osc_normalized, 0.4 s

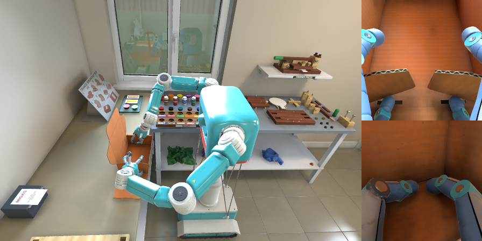R 546 -60 24, 50 0 -87, 59 -73 34, 11, tips 0 -14 122, 15 0 123, 0 10 122, -10 0 121. L 519 163 49, -3 -86 -52, -72 -34 61, 105, tips 0 60 123, 58 0 124, 0 -58 124, -58 0 124. Base. Camera 331 896 877, -7 -81 -58, -100 4 5

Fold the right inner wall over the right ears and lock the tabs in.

[0.000, 0.000, 0.000, 0.000, 0.000, 0.000, 1.00, 0.000, 0.000, 0.000, 0.000, 0.000, 0.000, 0.000, 0.000, 0.000, 0.000, 0.000, 0.000, -0.007, 0.017, 0.116, -0.113, 0.012, -0.003, -1.00, 0.000, 0.001, 0.001, 0.013, 0.000, 0.001, 0.000, -0.030, -0.031, -0.044, 0.000, -0.016, 0.000, 0.000, 0.000]
